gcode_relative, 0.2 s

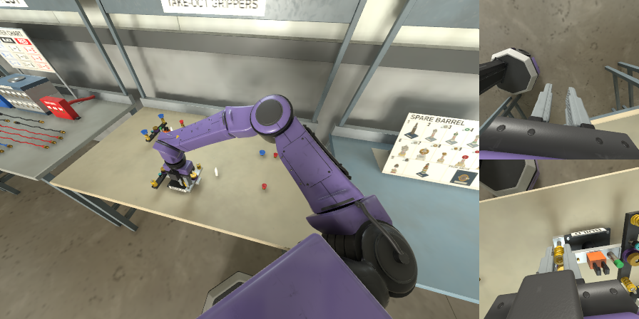R 549 -30 112, 0 0 -100, 70 71 -1, 17. L 350 429 221, 0 0 -100, 96 27 0, 26. Base. Head -30 48. Camera 118 -39 669, 58 -33 -75, -50 -87 0

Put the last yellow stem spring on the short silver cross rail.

T1 G91 G1 X-0.6 Y2.1 Z-0.1 A0.0 B0.0 C0.0 S0.2
